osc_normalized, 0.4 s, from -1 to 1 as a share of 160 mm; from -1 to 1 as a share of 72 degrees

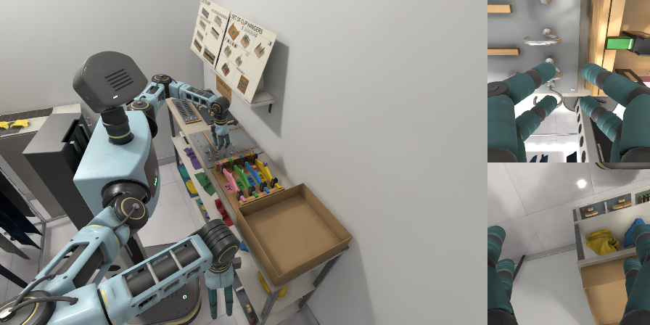R 290 -375 215, 0 0 -100, 0 100 0, 112, tips 19 -66 131, 19 66 131, -19 66 131, -19 -66 131. L 393 332 118, 2 -2 -100, 27 -96 2, 23, tips 18 20 131, 19 -20 131, -19 -20 131, -19 19 131. Base. Camera 260 -618 874, 20 71 -67, 98 -20 7

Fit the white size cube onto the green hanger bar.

[0.000, 0.000, 0.000, 0.000, 0.000, 0.000, -1.00, 0.000, 0.000, 0.000, 0.000, 0.000, 0.000, 0.000, 0.000, 0.000, 0.000, 0.000, 0.000, -0.321, 0.374, -0.124, 0.077, 0.040, -0.464, 0.59, 0.000, 0.000, 0.000, 0.000, 0.000, 0.000, 0.000, 0.000, 0.000, 0.000, 0.000, 0.000, 0.000, 0.000, 0.000]
